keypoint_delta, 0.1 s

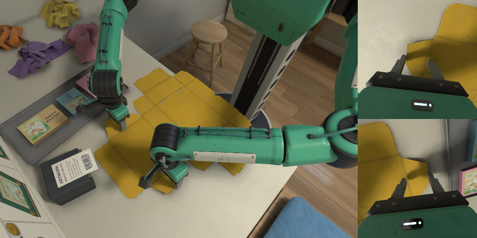R -188 678 438, -5 100 6, -69 -7 72, 62. L 6 677 233, 6 100 -6, -69 8 72, 62. Base. Camera 710, 4 83 55, 100 -5 0

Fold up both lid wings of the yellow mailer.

R490513509512495488511506488 L509514491488495511488506511 B500500500
